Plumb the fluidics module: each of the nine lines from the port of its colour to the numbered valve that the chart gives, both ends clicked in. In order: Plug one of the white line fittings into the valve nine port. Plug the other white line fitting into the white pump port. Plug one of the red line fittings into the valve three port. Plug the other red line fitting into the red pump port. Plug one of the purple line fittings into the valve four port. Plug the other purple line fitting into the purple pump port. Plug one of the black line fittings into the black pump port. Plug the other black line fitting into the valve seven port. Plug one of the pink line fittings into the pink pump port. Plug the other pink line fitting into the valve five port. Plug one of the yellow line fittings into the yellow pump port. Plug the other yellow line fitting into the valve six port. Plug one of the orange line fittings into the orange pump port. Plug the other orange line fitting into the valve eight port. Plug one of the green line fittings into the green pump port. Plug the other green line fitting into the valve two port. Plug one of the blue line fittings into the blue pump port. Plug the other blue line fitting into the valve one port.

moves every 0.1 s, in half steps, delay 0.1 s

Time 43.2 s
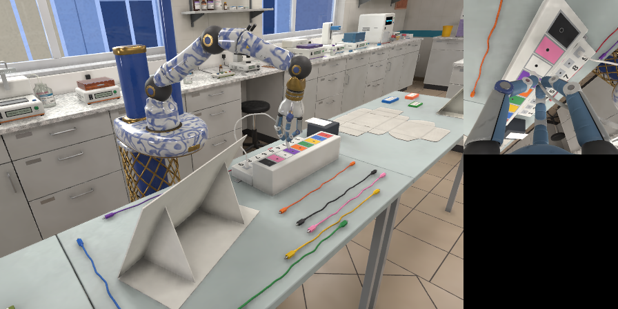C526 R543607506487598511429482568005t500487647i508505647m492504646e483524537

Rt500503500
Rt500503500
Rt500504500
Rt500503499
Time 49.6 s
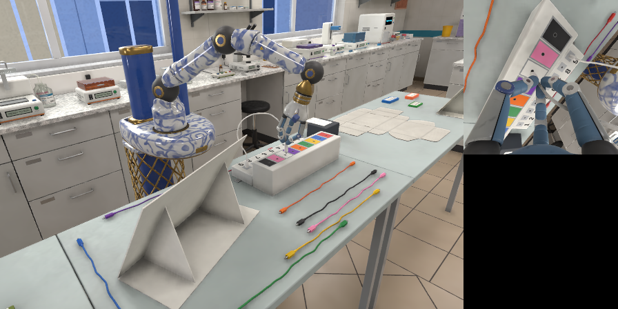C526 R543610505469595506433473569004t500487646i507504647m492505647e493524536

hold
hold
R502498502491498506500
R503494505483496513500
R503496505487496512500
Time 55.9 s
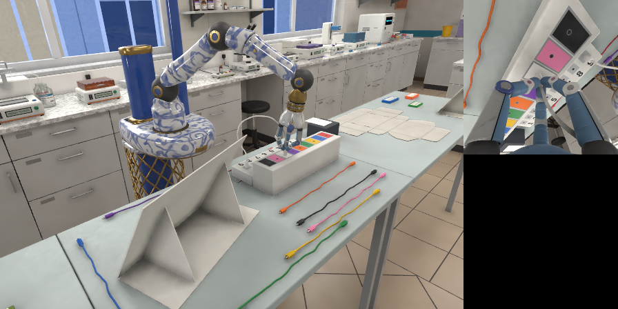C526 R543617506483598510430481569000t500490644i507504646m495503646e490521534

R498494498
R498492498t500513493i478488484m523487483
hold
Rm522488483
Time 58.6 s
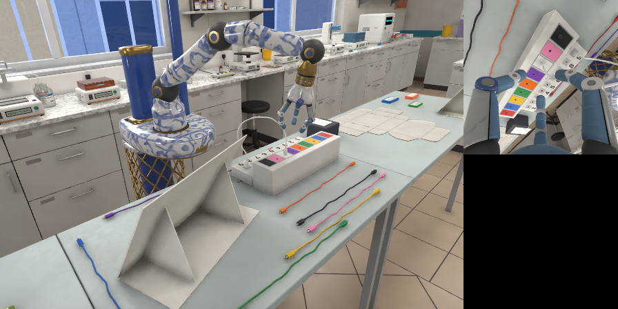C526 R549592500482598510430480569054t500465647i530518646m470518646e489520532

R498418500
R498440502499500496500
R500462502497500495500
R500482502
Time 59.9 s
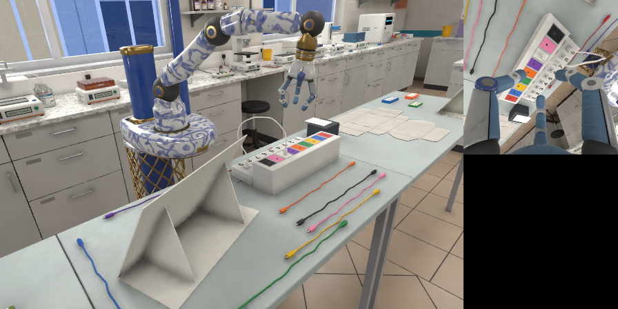C526 R550576502485599508429484568055t500465647i530518646m470518646e487516534

B499520500
B499524500
B499526500
B499529500
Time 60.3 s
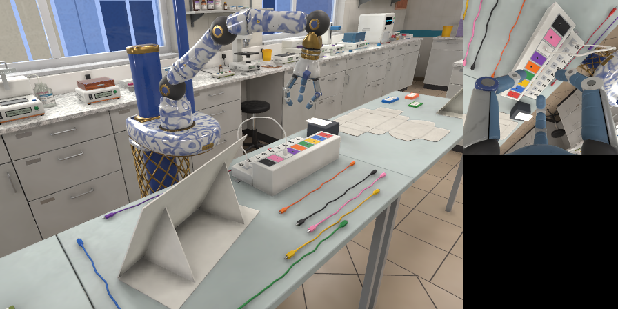C526 R556576507485599508429484568055t500465647i530518646m470518646e493516540

B499533500
B499536499
B499538499
B498541500
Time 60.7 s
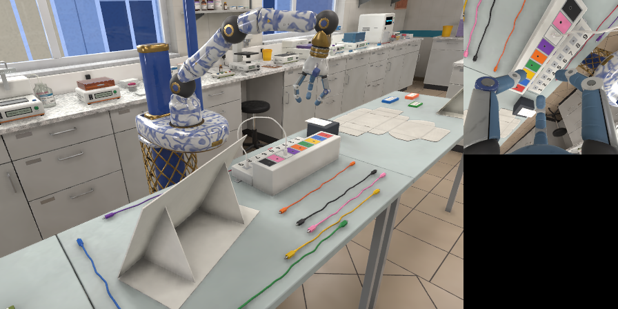C526 R566576517485599508429484569055t500465647i530518646m470518646e503516549

B498544500
B498546500
B499548500
B498550500
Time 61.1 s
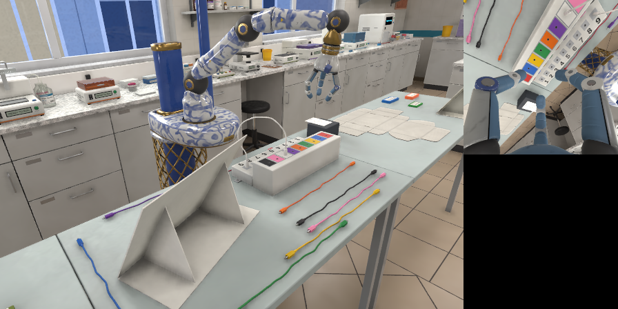C526 R579576529485599508429484569055t500465647i530518646m470518646e516516562

B498551500
B498553500
B498553500
B498554499
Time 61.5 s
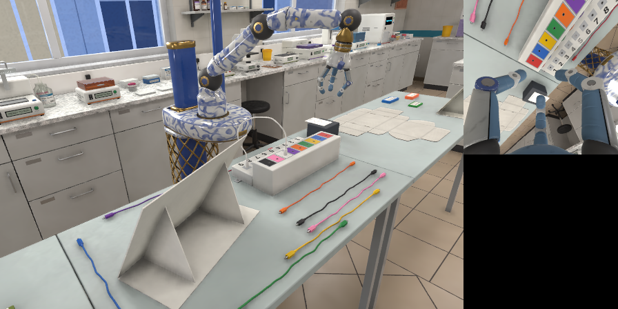C526 R595576544485599508429484569055t500465647i530518646m470518646e532516576

R498498500 B498555499
B498555500
B498555500
B498556500
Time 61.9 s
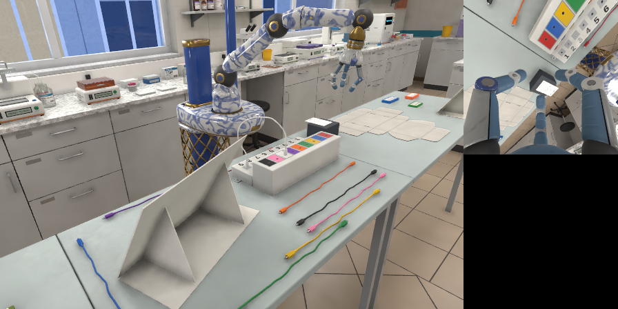C526 R612576559485599508429484569055t500465647i530518646m470518646e549516592

B498555500
B498554500
B498553499
B498552499
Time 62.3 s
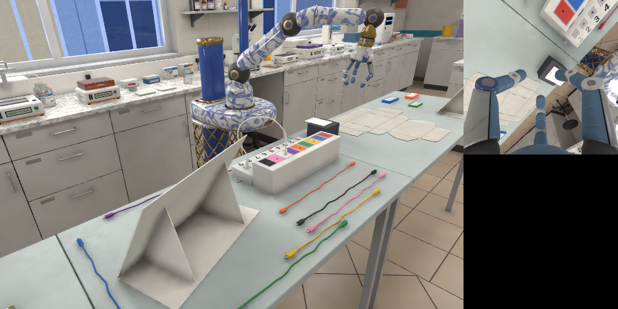C526 R629576575485599508429484569055t500465647i530518646m470518646e566516608

B498551500
B498549500
B498548500
B498545500
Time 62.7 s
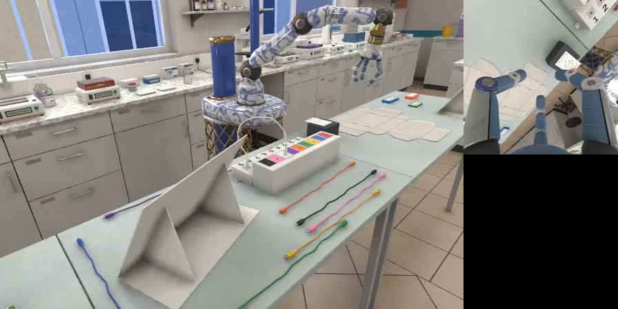C526 R644576590485599508429484569055t500465647i530518646m470518646e581516623

B499543500
B499540500
B499538500
B498535500
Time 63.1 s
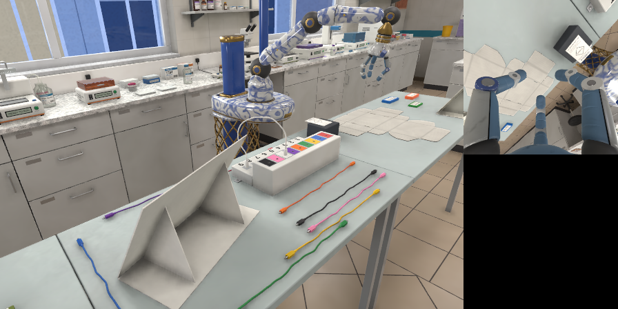C526 R658576602485599508429484569055t500465647i530518646m470518646e595516635

B499532499
B499528499
B499525500
B499522500
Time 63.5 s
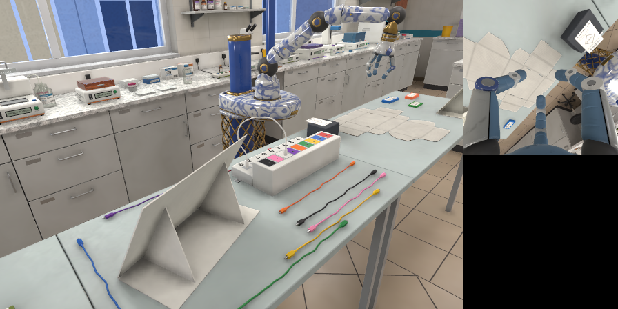C526 R668576611485599508429484569055t500465647i530518646m470518646e605516644

B499518500
B500514500
B500511500
B500508500
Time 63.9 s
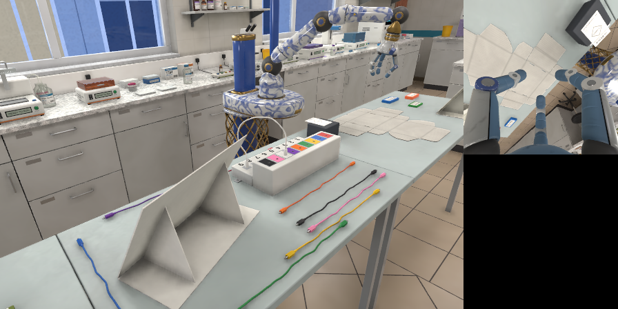C526 R673576617485599508429484569055t500465647i530518646m470518646e610516650

hold
hold
hold
R491502496498510500500
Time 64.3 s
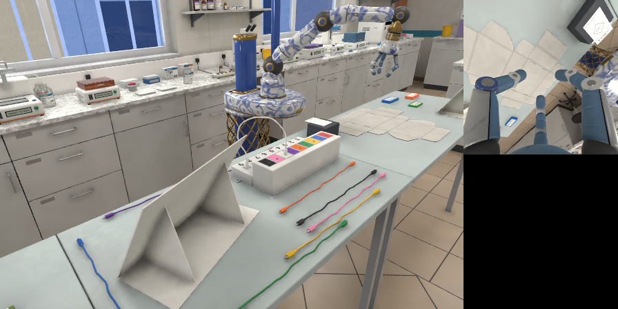C526 R675576618485599508429484569055t500465647i530518646m470518646e612516651

R479506494496522501500
R460508486492540500500
R445512481490556500500
R431516476486572499500
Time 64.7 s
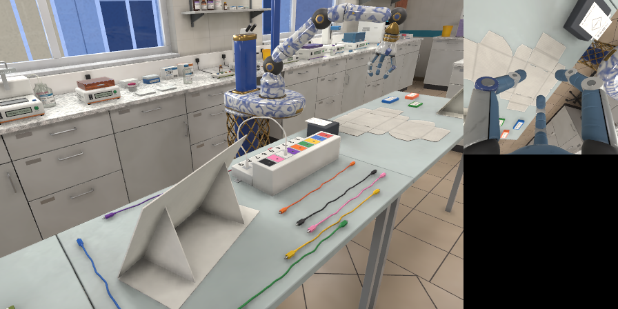C526 R670577616486599507441486580055t500465647i530518646m470518646e608512652

R420520471485584501500
R416522471486588499500
R417522469486588499500
R416520471486588499500
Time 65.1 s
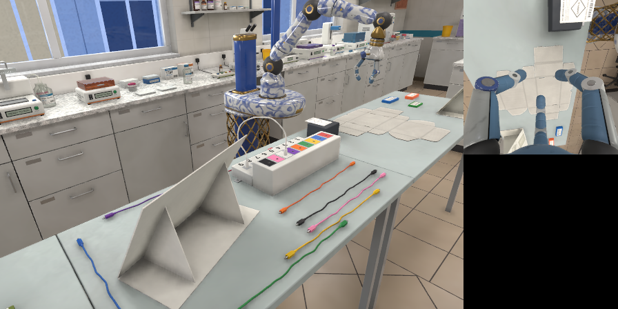C526 R654581611490599504495496600055t500465647i530518646m470518646e597502656

R418520471486588497500e462474525
R416522471487590495500e465476523
R417522469489590496500
R415522468491588494500
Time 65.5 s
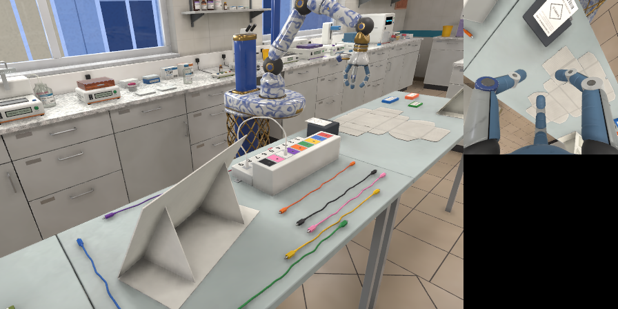C526 R637586604494600499556504583055t500465647i530518646m470518646e588496661

R417520469491588494500
R417520469491588492500
R417522469491590492500
R414522470492590490500
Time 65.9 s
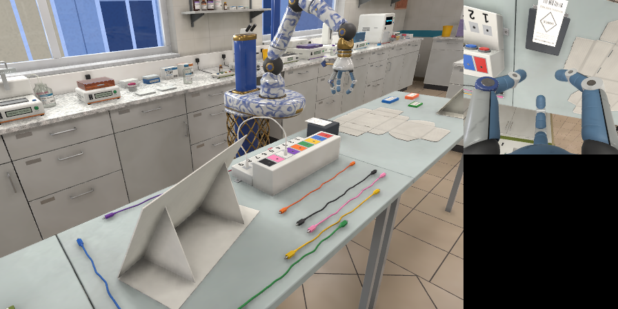C526 R619590598497600495595504531055t500465647i530518646m470518646e581492663

R416520471494588489500
R416522471494588489500
R417522469496588489500
R415522468497588487500e495500493
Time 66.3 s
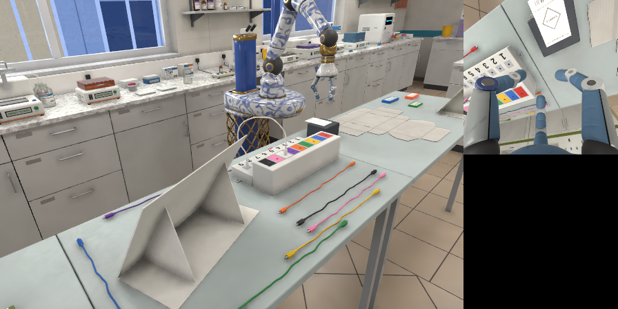C526 R601595592501600491594496467055t500465647i530518646m470518646e576491663

R415522468497588485500e498502489
R417522469497588483500e499504484
R417524469497588483500
R416524471499586484500
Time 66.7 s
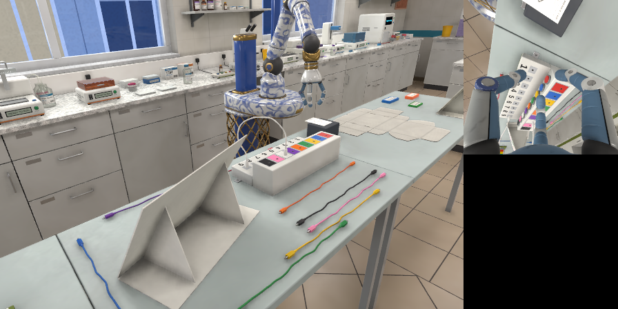C526 R583600585505599487554486417055t500465647i530518646m470518646e575491660

R416524471500586482500
R416524471500586480500
R417524469500586480500
R415526468502584480500
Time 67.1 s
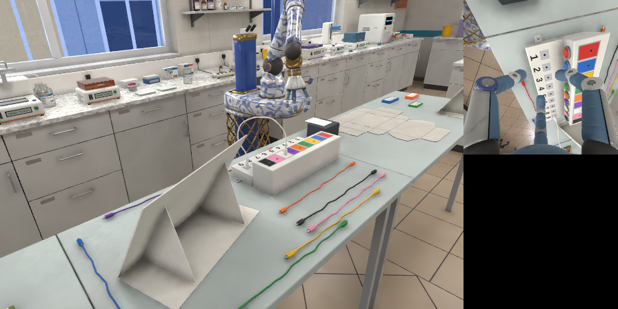C526 R566605579508598482491483402055t500465647i530518646m470518646e575493653

R415530468504576480500
R411536467501562484500
R411542467500546488500
R422546472500528492500e479540430
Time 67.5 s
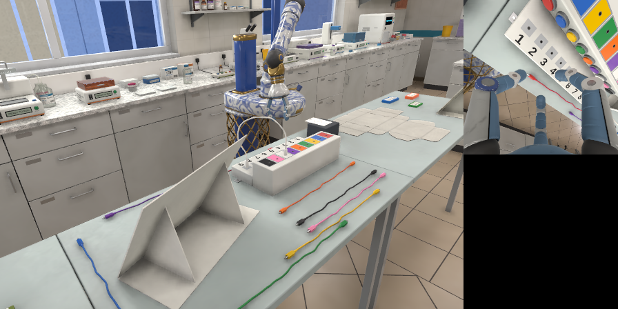C526 R548612573511597479439490421055t500465647i530518646m470518646e573499640

R439548477501514496500
R462540486
R481528494
R494514499
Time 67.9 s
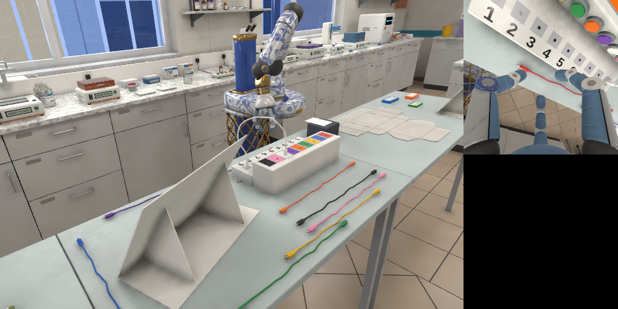C526 R535621568512597478428493431055t500465647i530518646m470518646e568507627

hold
hold
hold
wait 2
R502500500
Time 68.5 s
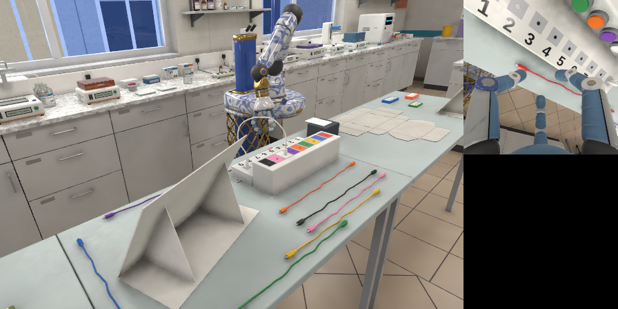C526 R534623568512597478428493431055t500465647i530518646m470518646e568508626

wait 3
Rt500492500i493496502m507496502
hold
Ri493496502m507496502
Ri491494500m510494500
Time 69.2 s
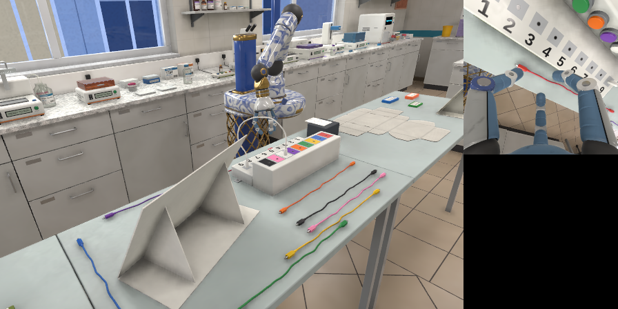C526 R534623568512597478428493431051t500458647i525515648m475515648e568508626

Ri490494498m511494498
Ri491495498m509495498
hold
hold
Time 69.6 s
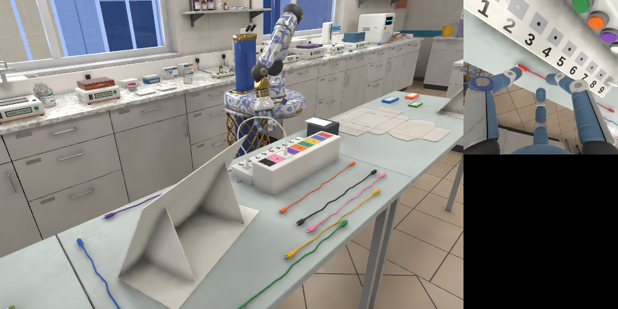C526 R534623568512597478428493431036t500457646i515509647m485509647e568508626

Ri499499500
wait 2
R500504500
R500512500
R500526500
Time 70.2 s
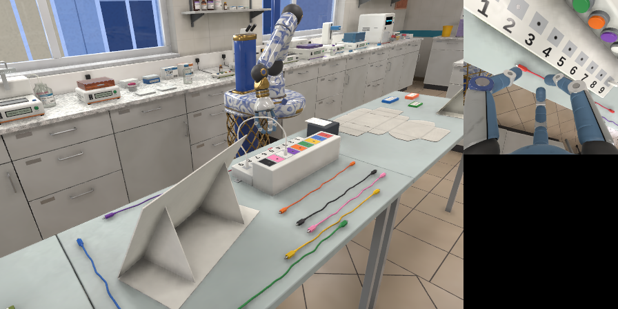C526 R534624568512597478428493431034t500457646i514508647m486508647e568508626

R500536500
R498546502
R500550500
R500548500
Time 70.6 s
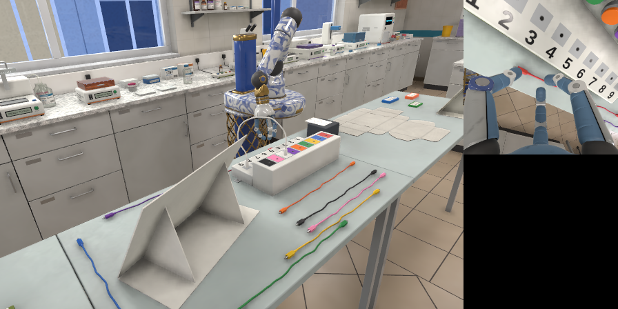C526 R534632568512597478428493430034t500457646i514508647m486508647e566511622

R500540500
R498530500
R500518500
R500508502
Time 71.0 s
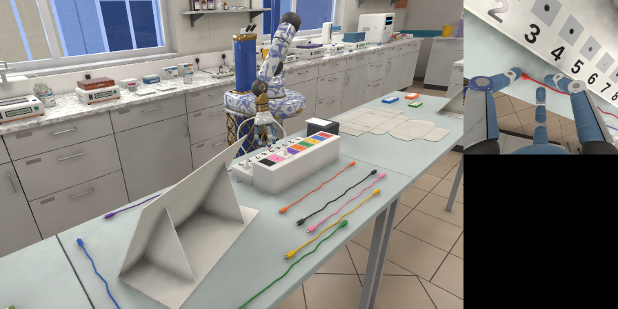C526 R534640568512597478428493430034t500457646i514508647m486508647e564516617

hold
R500500500
hold
R502500500502500502500
R503506505511502506500
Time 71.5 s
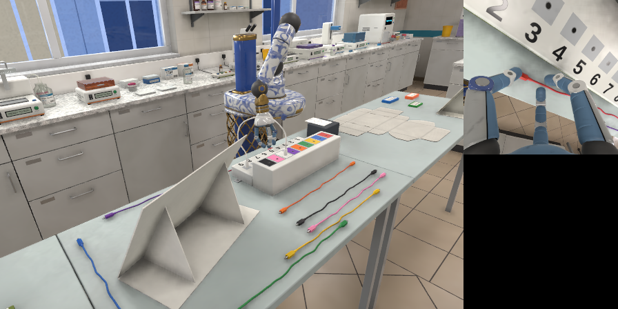C526 R534641568512597478428493431034t500457646i514508647m486508647e564516617

R502512509522502513500
R502516511529502518500
R502516511529500520500
R503516507518500512500
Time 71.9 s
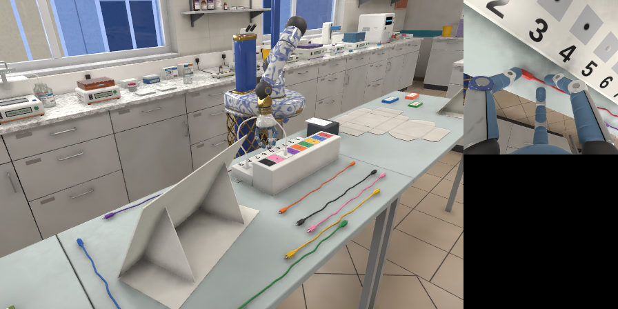C526 R534643570504600491428496431034t500457646i514508647m486508647e572521615

R502516502
R498514502
R498512500
R500510500
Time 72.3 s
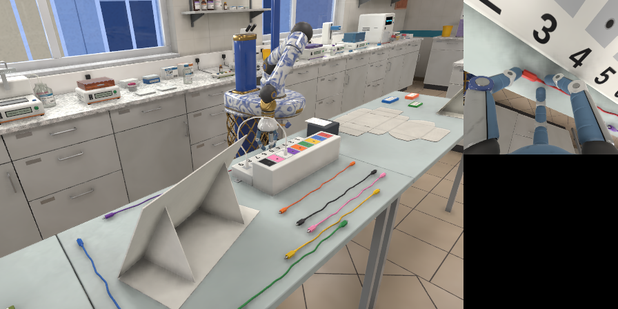C526 R534646571499600499428498430034t500457646i514508647m486508647e577526612

R500510500
R500508500500500502500t500502500
Rt500503501
Rt500504501
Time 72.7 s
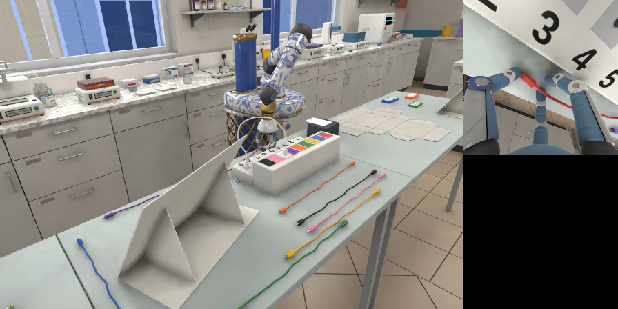C526 R534648571499600499428498430034t500456646i514508647m486508647e577527612

Rt500504501
Rt500504500
Rt500503499i493496500m507496500
Rt500502499
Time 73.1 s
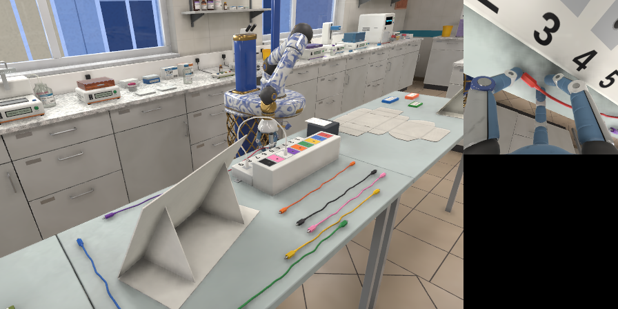C526 R534647571498600499428499430033t500458647i514508647m486508647e577527612

Rt500499499
Rt500496499
Rt500497500m502498500
Rm501499500
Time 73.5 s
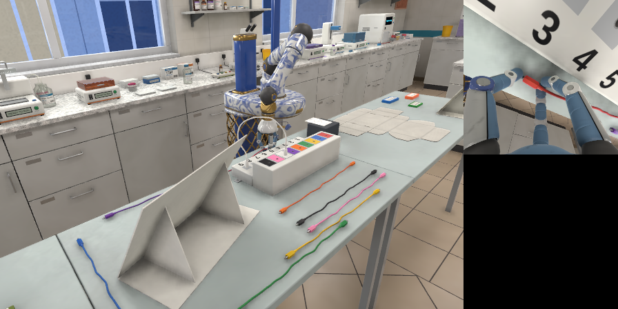C526 R534648571498600499428498430024t500458646i507504647m492505647e577528612

hold
Rm501500499
Rm501500498
hold
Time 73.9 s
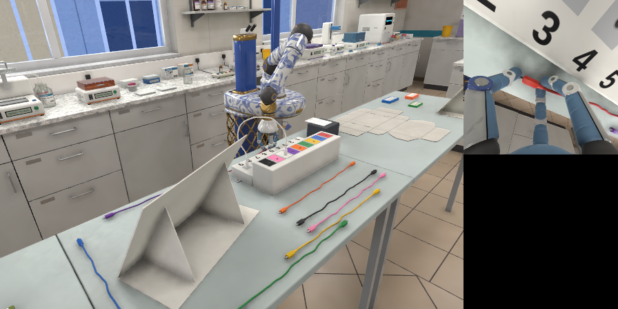C526 R534648571498600499428498430024t500456646i508504647m493504647e577527612

Rm500500499
Rm500500501
Rm500500501
R500500500502500498500
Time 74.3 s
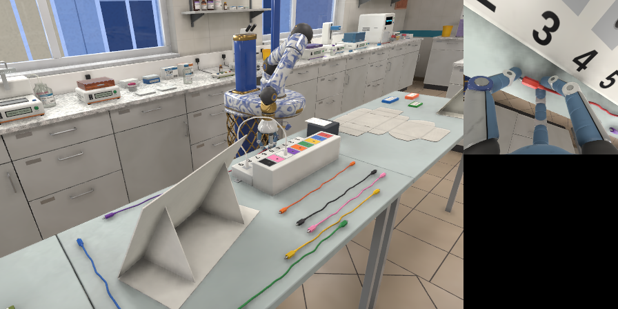C526 R534648571498600499428498430024t500456646i507504647m493504646e577528612

R497498495515500485500
R493496493529500469500
R490494490541500457500e421564449
R489494492549500451500e401588445
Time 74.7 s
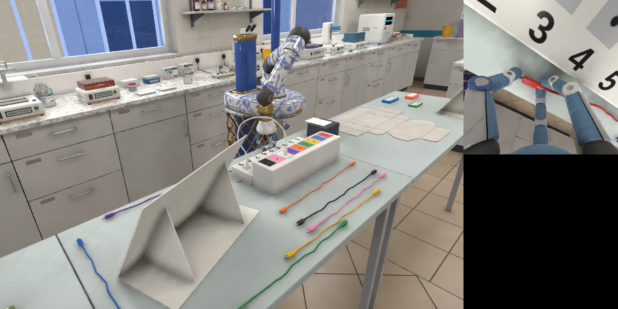C526 R534648570509599509429513431024t500456646i507504647m493504647e572531608

R491492494549500449500e387600452
R491490496547500450500e385612464
R493488496539500459500
R494490499529500469500
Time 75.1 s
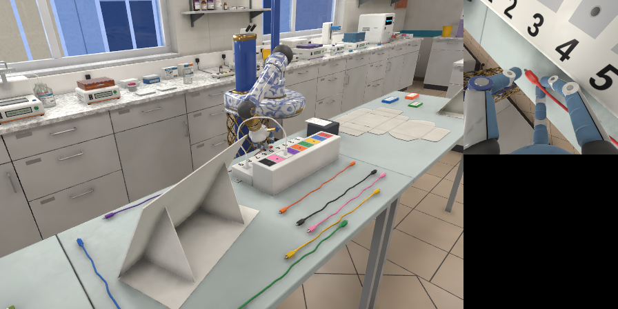C526 R533645570540582541441557443024t500457646i507504647m493504647e551551599

R496494499516502481500
hold
hold
R502498500
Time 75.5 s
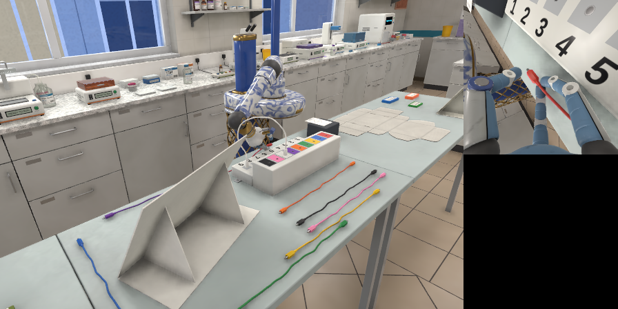C526 R532644570552569551450573453024t500457646i507504647m493504647e540563598

Rt500506501
Rt500504503
Rt500504503
Rt500505503
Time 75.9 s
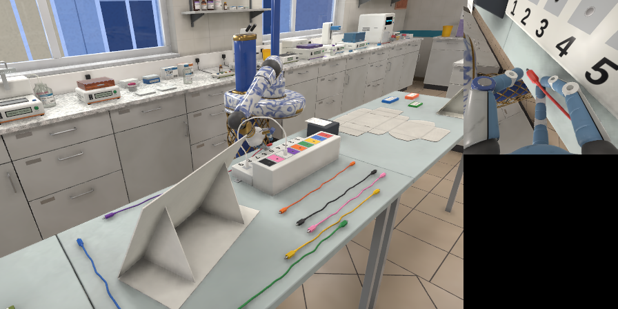C526 R533644570552569551450573453022t500460648i507504647m493504647e540563598

Rt500507501
Rt500509500
Rt500511499
Rt500510499
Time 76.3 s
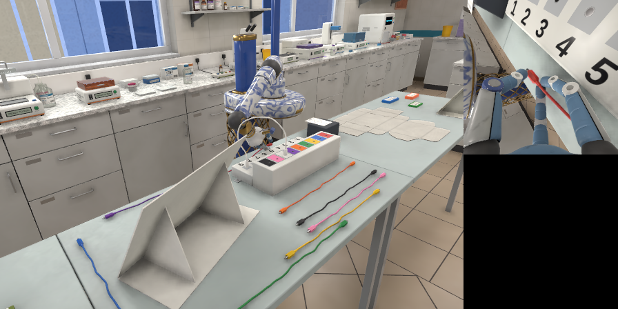C526 R533644570552569551450573453017t500467650i507504647m493504647e540563598

Rt500510499
Rt500510499
Rt500510498
Rt500511497m501499499
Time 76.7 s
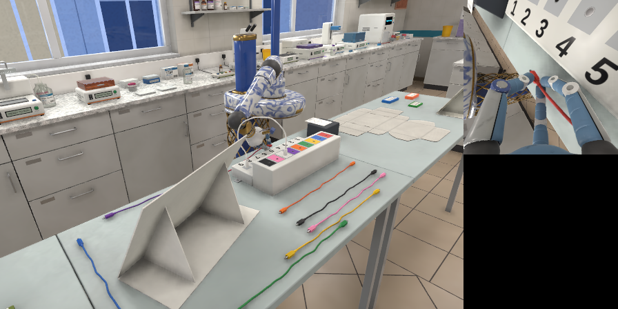C526 R533644570552569551450573453009t500480649i507504647m493504647e540563598

Rt500513495m502499499
Rt500513494i499500499m502498498
Rt500512494m503497498
Rt500509495i498498498m503494497
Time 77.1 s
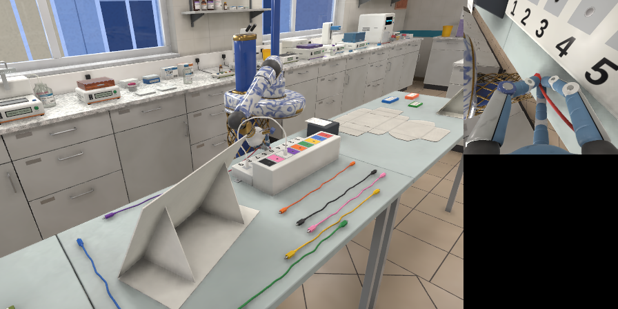C526 R533644570552569551450573453003t500490646i508505647m493506647e540563598

Rt500505497i497497498m504491497
Rt500501498i496495497m504489496
Rt500499499i495494497
hold
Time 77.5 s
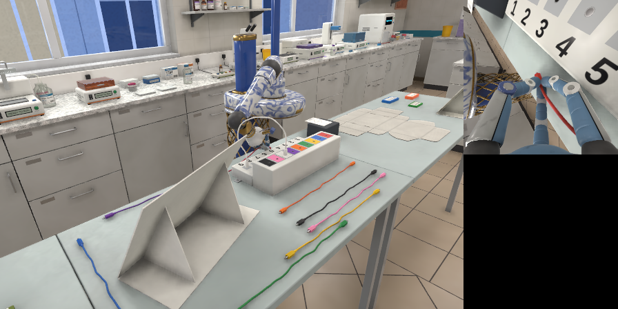C526 R533644570552569551450573453003t500490646i508504647m492505647e540563598

hold
hold
hold
R500494500
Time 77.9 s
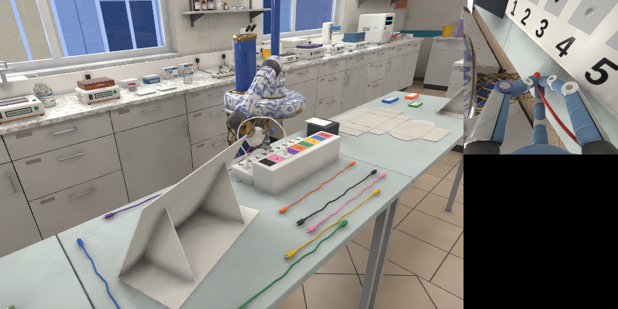C526 R533644570552569551450573453003t500487646i507501646m492502647e540563598

R500486500
R500468500497500504500
R500452498490500508500
R499428496483500515500
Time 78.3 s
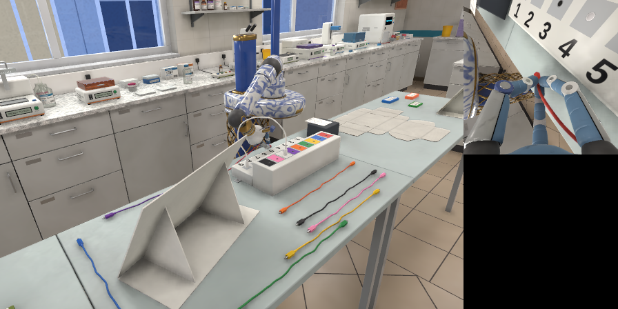C526 R533641569552569550450572452003t500487646i507501646m492502647e541559598

R499408496476500520500
R499390494469500524500
R499382494462496527500e569366561
R498374491458488528500e566374575
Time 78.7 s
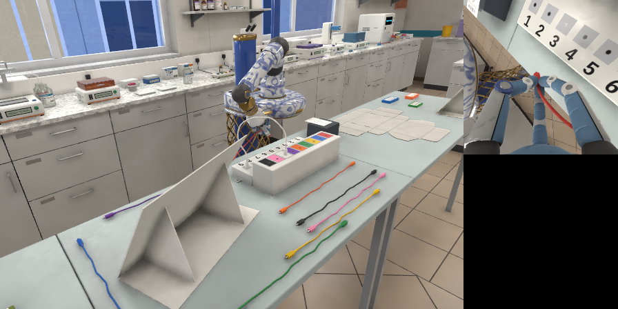C526 R532623568542583537441555441003t500487646i507501646m492502647e551536604

R498370491456478526500e554386587
R498362489459468520500e533402586
R498356489467458514500e515422579
R497348487476450507500
